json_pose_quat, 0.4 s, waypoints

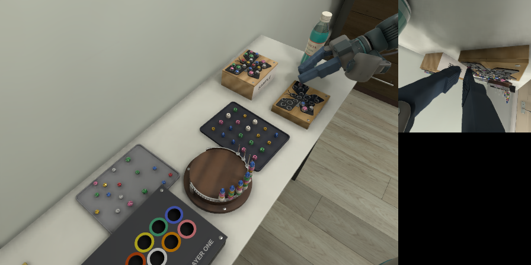R 373 -538 55, 74 43 -51, -50 86 -1, 10. Base. Camera 410 145 565, 25 -58 -78, -92 -39 0
{"arm": {"position": [0.373, -0.538, 0.055], "rotation": [0.478, -0.228, 0.839, 0.127], "gripper": 0.010}, "base": [0.000, 0.000, 0.000]}

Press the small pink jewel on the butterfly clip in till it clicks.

{"arm": {"position": [0.373, -0.537, 0.052], "rotation": [0.475, -0.227, 0.841, 0.127]}}
